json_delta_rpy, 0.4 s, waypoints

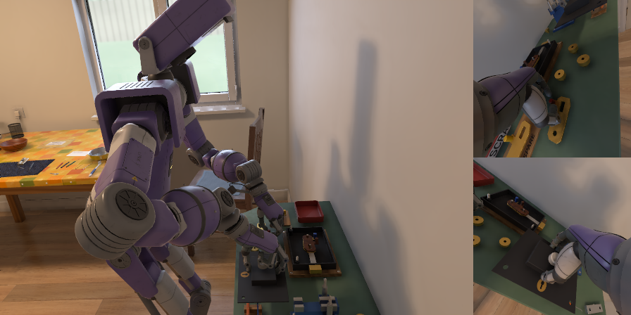R 301 -259 88, 0 0 -100, 100 -3 0, 55, tips 15 12 124, 24 82 125, 6 82 125, -11 43 56. L 343 7 0, 3 0 -100, -64 77 -2, 12, tips 18 -28 106, 18 -65 108, 6 -44 71, -10 -41 64. Base. Camera 266 -961 686, -2 92 -38, 100 -1 -6

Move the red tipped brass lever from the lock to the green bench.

{"right": {"position": {"x": -0.1, "y": 0.1, "z": 1.9}, "grip": 0.42, "thumb": {"thumb_x": 3.7, "thumb_y": 42.1, "thumb_z": -12.1}, "index": {"index_x": -1.4, "index_y": -19.8, "index_z": -3.0}, "middle": {"middle_x": 0.2, "middle_y": -21.3, "middle_z": -6.4}, "ring": {"ring_x": 0.0, "ring_y": 0.0, "ring_z": -0.1}}, "left": {"position": {"x": 0.0, "y": -0.1, "z": 5.1}, "grip": 0.10, "thumb": {"thumb_x": 0.0, "thumb_y": -1.3, "thumb_z": 0.7}, "index": {"index_x": -0.1, "index_y": 0.0, "index_z": -0.2}, "middle": {"middle_x": 0.0, "middle_y": 0.1, "middle_z": 2.4}, "ring": {"ring_x": 0.0, "ring_y": 0.2, "ring_z": 1.6}}}
